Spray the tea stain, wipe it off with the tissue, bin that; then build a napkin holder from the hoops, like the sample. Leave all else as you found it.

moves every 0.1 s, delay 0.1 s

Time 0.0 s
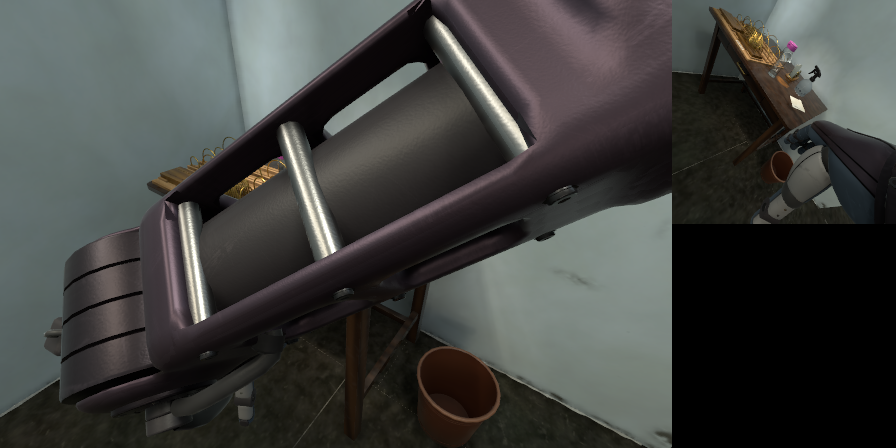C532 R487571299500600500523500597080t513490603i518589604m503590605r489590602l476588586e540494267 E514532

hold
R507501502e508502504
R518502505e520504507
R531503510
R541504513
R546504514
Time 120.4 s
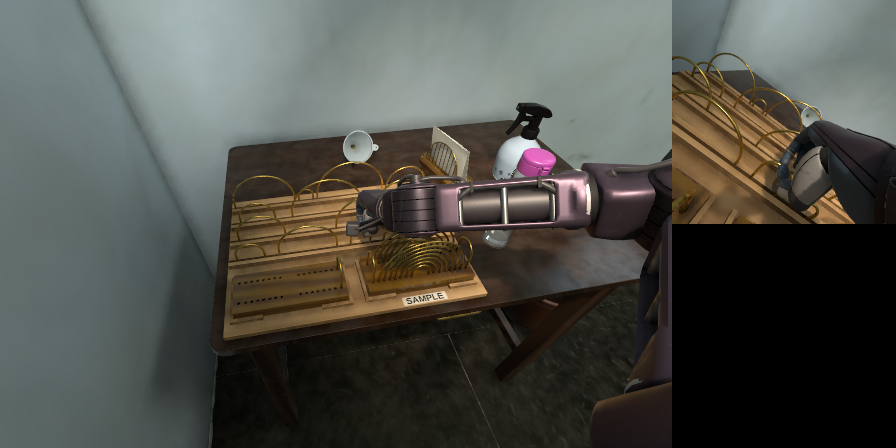C545 R515609354484598514482483597000t515534590i516544591m506537558r492534552l482533547e589551306 E488546

R500495500t502510494r500500498l500500498
R499484499
R499470499m500500498r500500498l500501498
R498455499e503476495
R497448498e503472494
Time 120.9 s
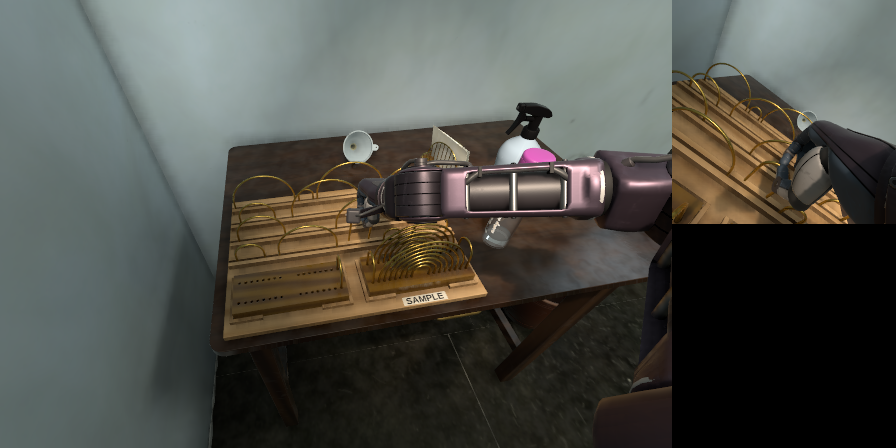C545 R515600354484598514482483597000t515533590i516544591m506537555r492534550l482534544e589549305 E488546

R491456495500495500500m500501498r500501498l500501499
R485472491500489500500
R481488489500483499500
R478497488500481500500
R476502488500480500500
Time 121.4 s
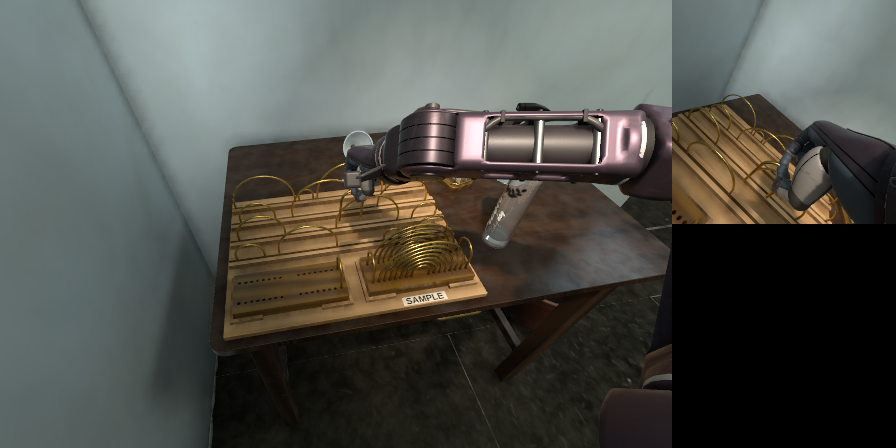C545 R509585351483598511465483592000t515533590i516544591m506538553r492534547l482535543e589540303 E488546

R476504487500480500500r500501499
R476505486500480500500e493499505
R476505486500480501500e493498505
R475505486500479501500
R475505486500480500500
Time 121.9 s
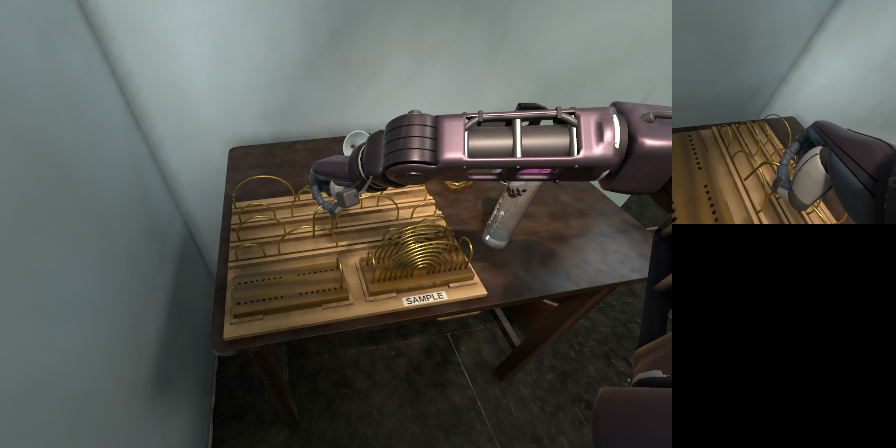C545 R496587344479598505435483574000t515533590i516544591m506538553r492535547l482535543e586539306 E488546

R475505486500480500500
R475505486500480500500
R475505487500479501500
R475505486500480500500
R475505486500480500500
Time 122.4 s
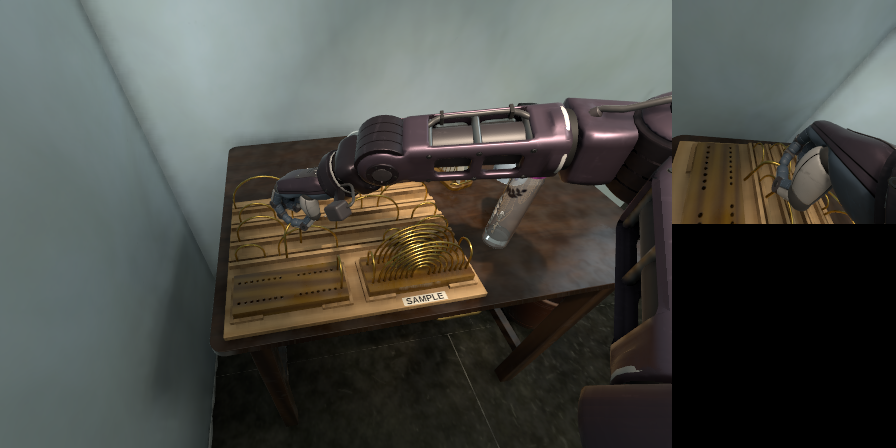C545 R484590337479598497413483546000t515533590i516544591m506538553r492535547l482535543e578539311 E488546

R475505486500480500500
R475505486500479501500
R476505486500479500500
R476505486501480500500
R475505486501480500500e475513509
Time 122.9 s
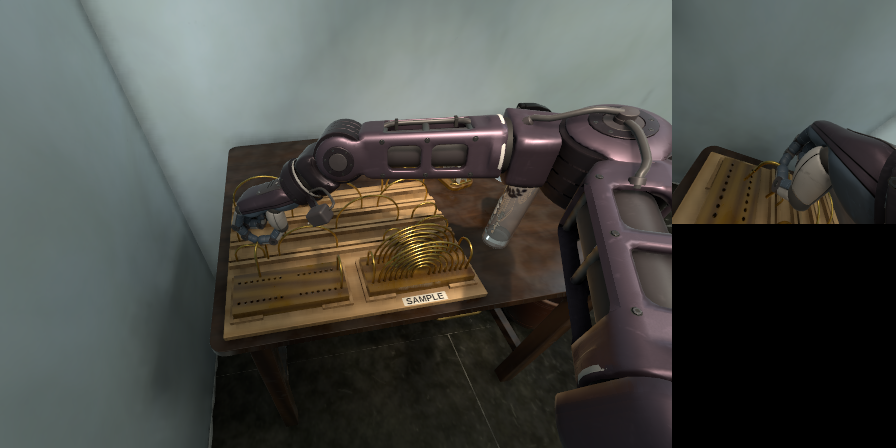C545 R472593330482598489402483512000t515533590i516544591m506538553r492535547l482535543e567545317 E488546

R475505486500480501500
R476506487500481501500
R484512491500487500500
R492517495500494500500
R497515497500498500500
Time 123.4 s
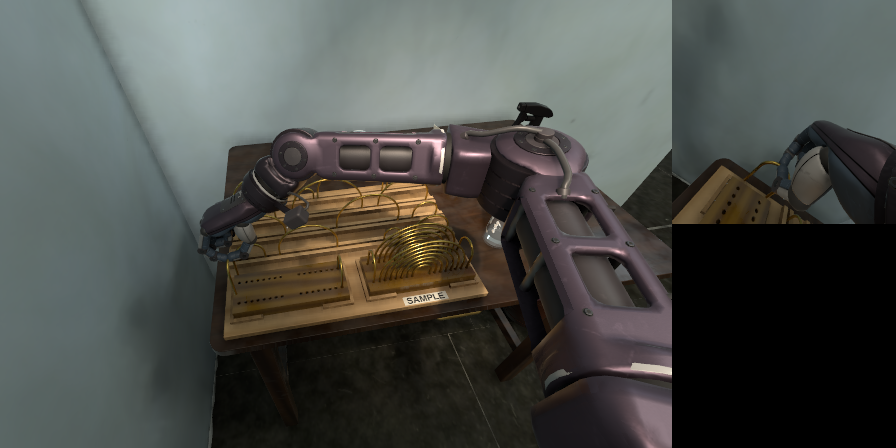C545 R462597324485598484403482484000t515533590i516544591m506538553r492535547l482535543e555553320 E488546

R499510498
R500505499501500500500
hold
hold
R499500499
hold
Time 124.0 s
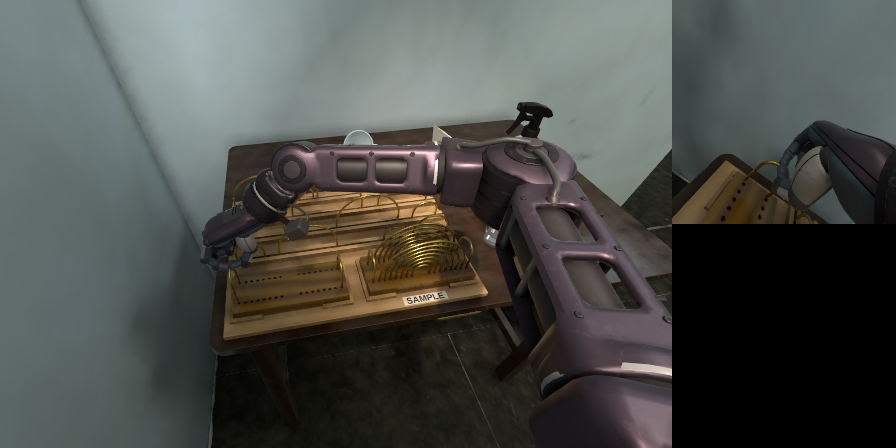C545 R461601324485598484403482483000t515533590i516544591m506538553r492535547l482535543e554556321 E488546

hold
R499501498504500500500
R499503498507499500500
R499503498506499500500
R500503499
R499503499
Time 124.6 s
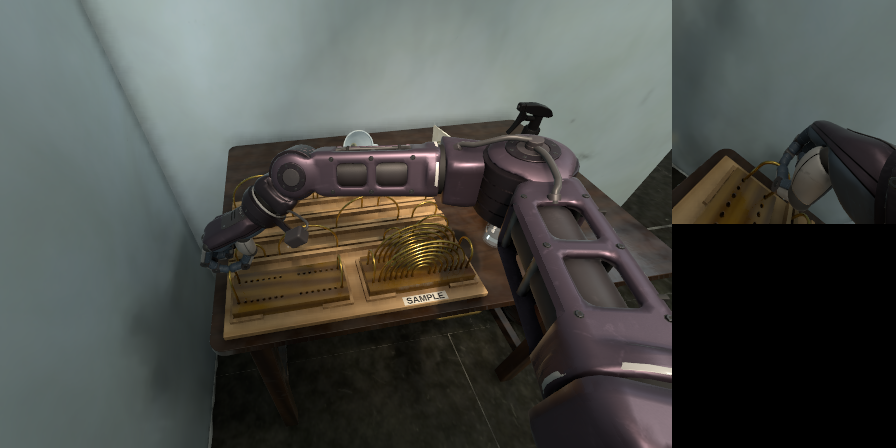C545 R461602324485598491403483481000t515533590i516544591m506538553r492535547l482535543e554555321 E488546

R499503499
R499503499
R499503499
hold
hold
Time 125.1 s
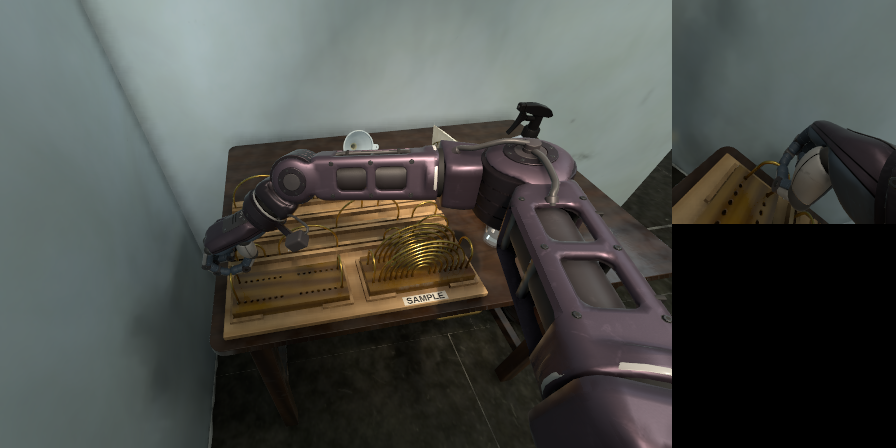C545 R461604324485598491403483481000t515533590i516544591m506538553r492535547l482535543e554556321 E488546

hold
R500503498
R500506498
R499507499e499501500
R499505499t501508496i501493496r500501500
Rt500503499i500497499r500501500
